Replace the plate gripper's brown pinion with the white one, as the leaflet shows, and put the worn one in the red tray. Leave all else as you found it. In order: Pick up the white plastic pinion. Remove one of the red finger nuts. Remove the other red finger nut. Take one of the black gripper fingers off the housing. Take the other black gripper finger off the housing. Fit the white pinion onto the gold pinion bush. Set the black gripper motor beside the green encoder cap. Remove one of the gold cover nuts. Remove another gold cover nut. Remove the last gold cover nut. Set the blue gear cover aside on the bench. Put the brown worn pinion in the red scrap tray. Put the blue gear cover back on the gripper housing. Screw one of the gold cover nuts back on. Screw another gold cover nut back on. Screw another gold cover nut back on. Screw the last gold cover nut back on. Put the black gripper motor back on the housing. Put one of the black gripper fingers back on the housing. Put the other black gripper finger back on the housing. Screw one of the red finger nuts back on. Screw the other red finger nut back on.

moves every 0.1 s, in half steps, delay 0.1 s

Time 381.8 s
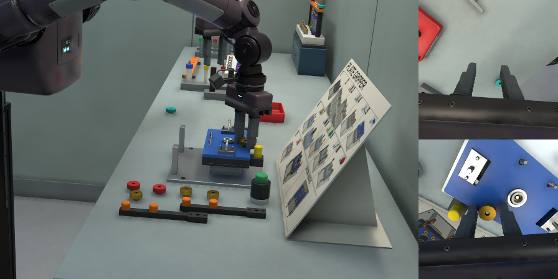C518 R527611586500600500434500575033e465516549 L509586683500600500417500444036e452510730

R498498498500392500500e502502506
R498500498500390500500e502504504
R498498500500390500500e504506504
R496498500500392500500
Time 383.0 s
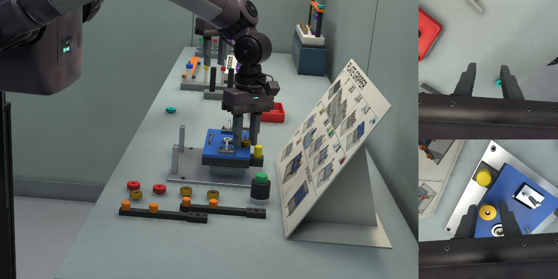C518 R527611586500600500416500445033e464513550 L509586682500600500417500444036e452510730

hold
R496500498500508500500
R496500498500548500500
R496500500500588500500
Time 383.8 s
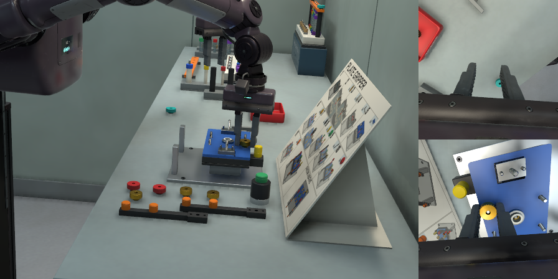C518 R528611586500600500404500529024e466518547 L509586683500600500417500444036e452510730

R494500500500608500500e506520498
R494500500500608500500e504512502
R494500500500608500500e504508504
R494500500500608500500e502500506
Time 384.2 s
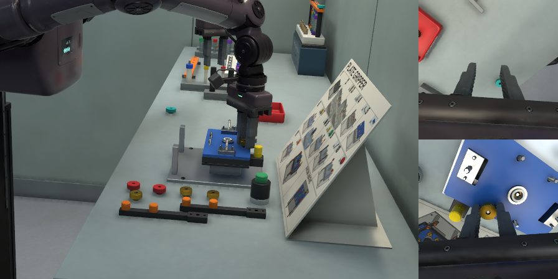C518 R528611586500600500457500590024e467522545 L509586683500600500417500444036e452510730

R494500500500610500500e503502508
R494500500500610500500e504504506
R492500501502608500500e504502506
R494500502502608500500e504504506
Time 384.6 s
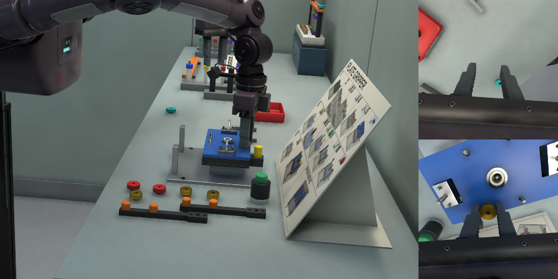C518 R528611586501600500539500592024e467522545 L509586682500600500417500444036e452510730

R494500502502608502500e503504508
R494500502502608502500e503504508
R494500502500608500500e504506504
R494500502500608500500e504504506
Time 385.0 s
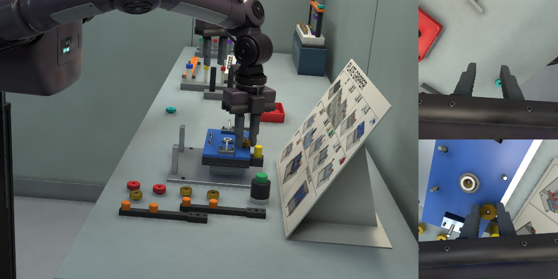C518 R528611586500600500594500533024e467522545 L509586682500600500417500444036e452510730

R494500502502608500500e503500508
R496500502502608500500e504504506
R496500502502608500500e504504506
R496500502502610500500e504506504
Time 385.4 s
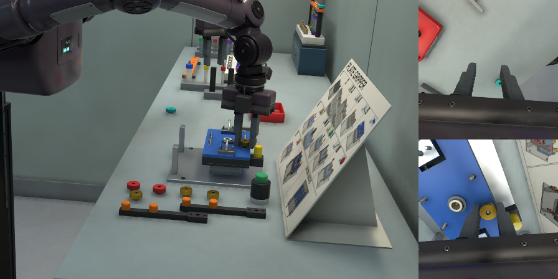C518 R527611586500600500588500452024e467522545 L509586683500600500417500444036e452510730

R496500502502610500500e504506504
R496500502502608500500e504502506
R496500502502608500500
R498500502502600500500e506518500
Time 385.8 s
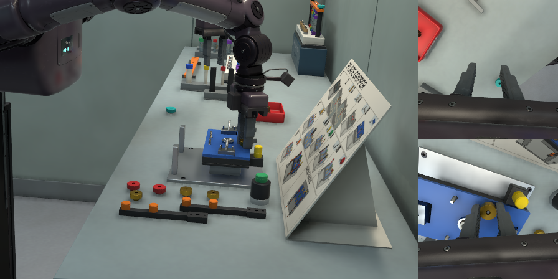C518 R527611586500600500524500403024e467522545 L509586683500600500417500444036e452510730

R498500502502562500500
hold
hold
hold
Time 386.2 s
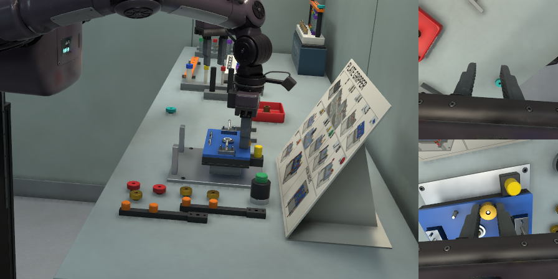C518 R527611586500600500486500401024e467524545 L509586682500600500417500444036e452510730

R498500500502500500514
R498500500502500500509
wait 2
R496498498500474500500
R496498498500430500500
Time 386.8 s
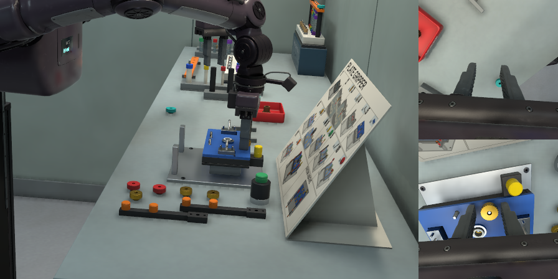C518 R527612586500600500486500401033e467524545 L509586683500600500417500444036e452510730

R496498498500400498500
R498498498500392498500e497476516
R498498498500392500500
R498498500500392500500
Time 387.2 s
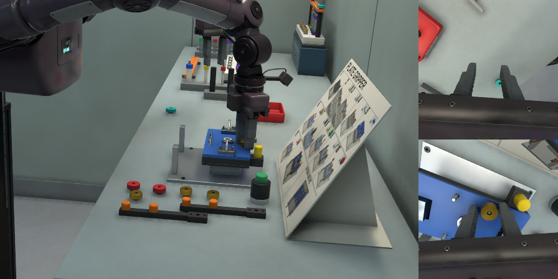C518 R527612586500600500550500413033e466520546 L509586683500600500417500444036e452510730

R496500500500392500500
R496498498500390500500
R496498496500392498500e500496506
R498498498500392498500e504508500
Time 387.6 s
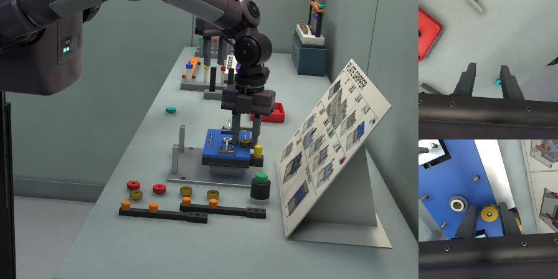C518 R527612586500600500598501479033e465516549 L509586683500600500417500444036e452510730

R496500498500392500500e504508502
R498498498500392500500e504504506
R498498500500390500500e504504506
R496498500500390500500e504506504
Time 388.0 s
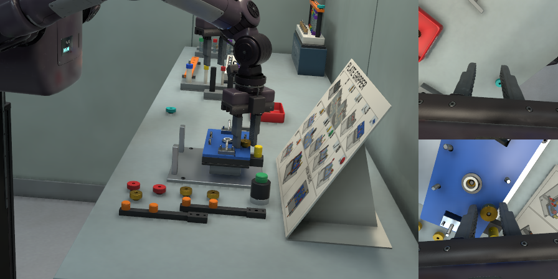C518 R527611586500600500582500558033e465516549 L509586682500600500417500444036e452510730

R496500498500392498500e502502504
R498500498500392498500e502502504
R498498498500392500500e504504506
R496498498500392500500e504506504
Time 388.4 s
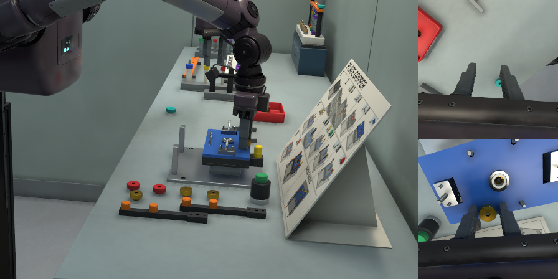C518 R527612586500600500512500599033e465516549 L509586683500600500417500444036e452510730

R496500498500390500500e502504504
R498498498500390500500e502502506
R498498500500392500500e504502506
R496498500500392500500e504506504
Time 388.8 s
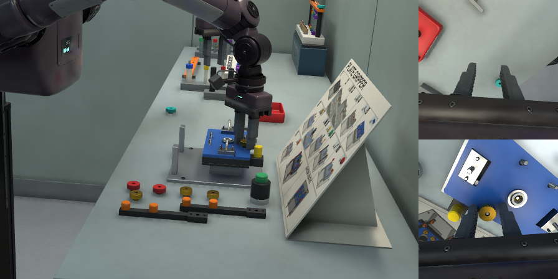C518 R527612586500600500434500575033e465516549 L509586683500600500417500444036e452510730

R496500498500390500500e504506504
R498500498500392500500e502502506
R498498498500416500500
R496498498500460500500e504504504
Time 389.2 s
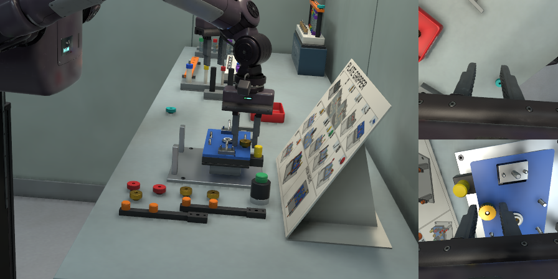C518 R527612586500600500400500502033e465516549 L509586683500600500417500444036e452510730

hold
hold
hold
R498498500502500500467
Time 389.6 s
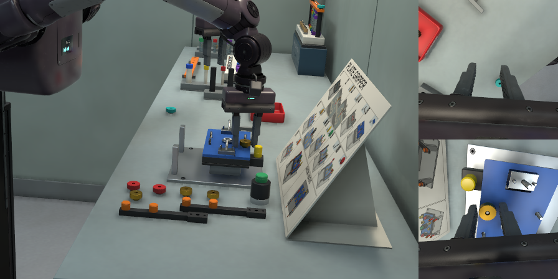C518 R527612586500600500401500484033e465516549 L509586682500600500417500444036e452510730

hold
R496500498500500500500
R496500498
hold
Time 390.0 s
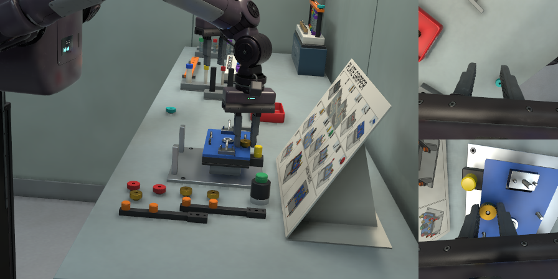C518 R528611586500600500401500484024e465516549 L509586683500600500417500444036e452510730

hold
R496498498500526500500
R496498500500570500500
R496498500500600500500
